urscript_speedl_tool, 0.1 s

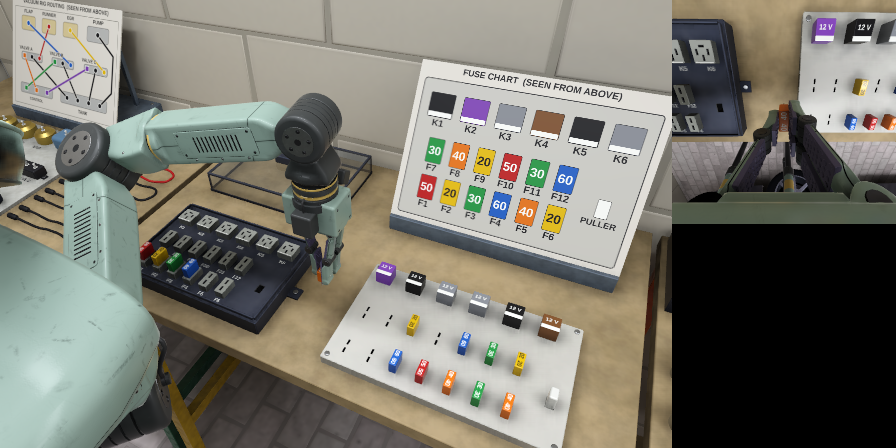R -48 567 556, 1 100 0, 89 -1 -46, 11. Base. Camera 675, -3 65 76, 100 5 0

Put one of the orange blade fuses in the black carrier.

speedl(in_tool([-0.052, -0.234, -0.001, 0.00, 0.00, 0.00]), a=5)
rq_move(255)
set_base([0.000, 0.000, 0.00])
